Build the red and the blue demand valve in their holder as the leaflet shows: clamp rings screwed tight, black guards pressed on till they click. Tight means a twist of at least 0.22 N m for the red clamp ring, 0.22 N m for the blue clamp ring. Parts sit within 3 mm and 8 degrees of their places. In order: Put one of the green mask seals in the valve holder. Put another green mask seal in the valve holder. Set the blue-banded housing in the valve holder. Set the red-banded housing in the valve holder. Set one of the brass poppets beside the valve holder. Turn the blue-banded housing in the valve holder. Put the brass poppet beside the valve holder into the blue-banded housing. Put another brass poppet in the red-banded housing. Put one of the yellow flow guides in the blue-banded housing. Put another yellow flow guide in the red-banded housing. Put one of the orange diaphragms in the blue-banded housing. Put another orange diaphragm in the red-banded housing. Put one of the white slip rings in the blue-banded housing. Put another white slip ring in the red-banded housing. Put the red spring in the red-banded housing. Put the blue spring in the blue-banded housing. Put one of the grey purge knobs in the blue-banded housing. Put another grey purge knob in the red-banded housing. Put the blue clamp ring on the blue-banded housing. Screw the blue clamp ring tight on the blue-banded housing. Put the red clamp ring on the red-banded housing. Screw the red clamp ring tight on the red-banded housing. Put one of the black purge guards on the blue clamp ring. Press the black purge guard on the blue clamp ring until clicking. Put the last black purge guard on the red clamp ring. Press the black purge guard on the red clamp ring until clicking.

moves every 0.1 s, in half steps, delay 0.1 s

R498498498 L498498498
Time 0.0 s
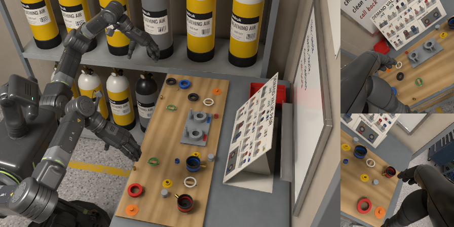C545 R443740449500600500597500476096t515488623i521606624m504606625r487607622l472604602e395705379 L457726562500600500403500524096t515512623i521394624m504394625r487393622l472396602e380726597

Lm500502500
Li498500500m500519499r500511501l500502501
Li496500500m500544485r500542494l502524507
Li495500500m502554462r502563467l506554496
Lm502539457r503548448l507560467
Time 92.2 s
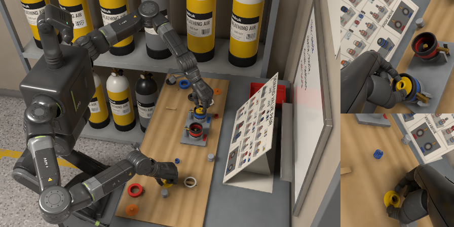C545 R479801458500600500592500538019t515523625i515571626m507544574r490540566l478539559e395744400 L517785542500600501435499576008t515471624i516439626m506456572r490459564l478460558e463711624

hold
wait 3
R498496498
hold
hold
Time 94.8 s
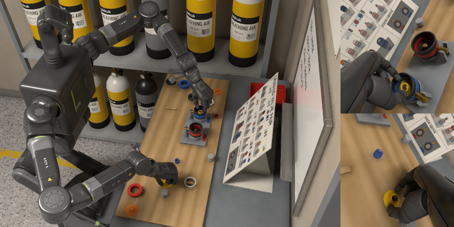C545 R478801458500600500592500538016t515525625i515569626m507544574r490540566l478539559e394744400 L517785542500600501435499576011t515472624i515436625m506456573r490460565l479461559e463711624

Rt500506500i500493500 Lt500498500i500502500r500499500
Rt500505500i500495500 Lt500497499i500502499m500500499r500499498l500499499
Rt500503499i500498499 Lt500499500i499500500m500501500r499500500l500499500
Ri500497499m500500499r500500499 L498496500i500499500m500500501r500500501
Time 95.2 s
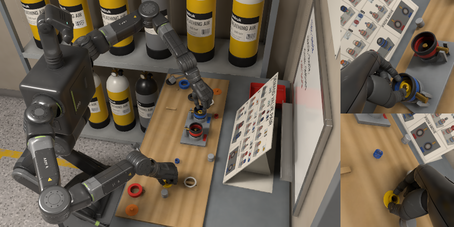C545 R478801458500600500592500538007t515530625i515562626m507544574r490540566l478539559e394744400 L517785542500600501435499576006t515469624i516439625m506456574r490459565l479461559e463711624

R498490500t500502499m500500498r500500498l501500499 L498490500m500500501r500500501l500500501
R500478502 L500480504
R502458506l500500499 L506472518
R508442516 L515470538e485494522
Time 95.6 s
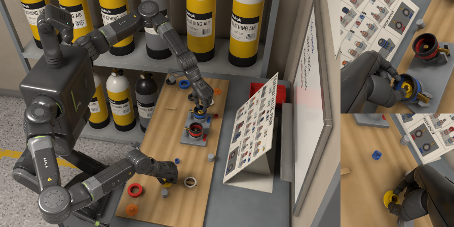C545 R479798458500600500592500538008t515530624i515562626m507544572r490540564l479539558e394744400 L517783543500600501435499576007t515469625i516438625m506456575r490460566l479461560e463711624

R519432538 L528476565e479502533
R532430563 L540486587e477514539
R542440583 L546498599e477526541
R550448593 L547502603e479526537
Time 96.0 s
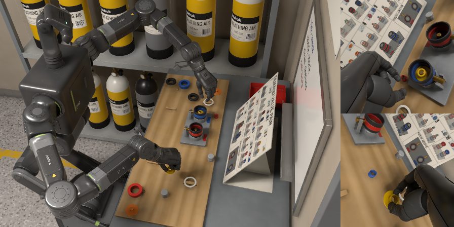C545 R483786466500600500592500538008t515530624i515562626m507544572r490540564l478539558e401740402 L524779556500600501435499576007t515469625i516438625m506456575r490460566l479461560e459711630

R552462599e595488558 L545508603e483530530
R552470599e592488566 L546512601e487530522
R552478599e586490574 L544522597e494532514
R552484601 L542532591e498530506
